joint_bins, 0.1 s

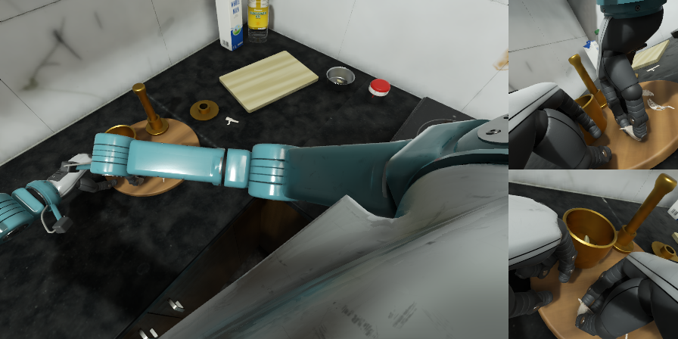R joints 46 -2 -54 69 3 -84 93, 549 2 35, 3 28 -96, 78 -60 -15, 10, tips 15 34 125, 21 59 125, 4 59 125. L joints 82 22 -128 63 55 22 50, 577 46 49, 10 -48 -87, -64 64 -43, 6, tips 15 -31 124, 15 -61 125, 6 -44 75. Torso joints 360. Base. Head -37 57. Camera 106 -42 583, 43 -32 -84, -60 -80 0

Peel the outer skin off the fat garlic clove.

128 128 128 128 128 128 128 3 128 129 128 128 127 128 128 127 128 128 128 128 128 128 128 128 17 128 128 128 128 128 128 128 128 128 128 128 128 128 128 128
